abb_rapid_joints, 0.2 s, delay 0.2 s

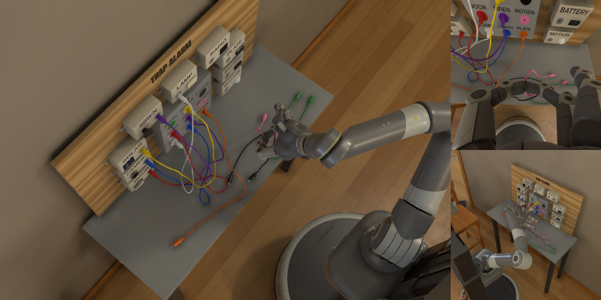R joints 75 59 126 130 125 -89 0, 538 61 207, 66 4 -75, 11 -99 4, 0, tips 0 -12 158, 30 95 176, 0 7 161, -30 94 176. Torso joints 498. Base. Camera 234 574 1490, 26 -28 -92, -70 -71 3
MoveAbsJ [74.9,58.6,125.9,129.7,124.5,-88.9,-0.3], vmax, fine, tool0;
g_MoveTo 0.0;
Set_thumb [0.0,-11.8,158.4];
Set_index [30.3,94.7,176.0];
Set_middle [0.0,6.9,161.3];
Set_ring [-30.3,94.2,176.4];
Set_torso [497.6];
Set_base [0.0,0.0,0.0];

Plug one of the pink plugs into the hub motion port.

MoveAbsJ [75.5,55.1,130.8,122.4,132.3,-92.6,-4.1], vmax, fine, tool0;
Set_thumb [0.0,-6.8,155.4];
Set_index [30.3,94.6,175.8];
Set_middle [0.0,-2.1,155.8];
Set_ring [-30.3,93.9,176.3];
Set_base [0.1,0.0,0.0];
